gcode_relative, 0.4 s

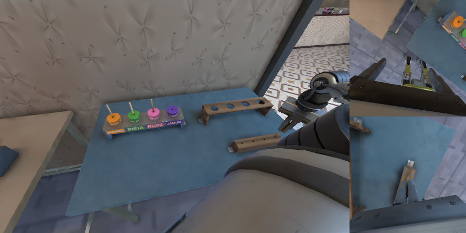R 111 -584 103, 0 0 -100, -99 -10 0, 5. L 357 188 351, 0 0 -100, 0 -100 0, 110. Base. Head -35 46. Camera 106 -46 496, 57 -40 -72, -57 -82 0

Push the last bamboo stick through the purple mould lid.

T1 G91 G1 X2.7 Y1.5 Z43.7 A0.0 B0.0 C0.0 S0.0
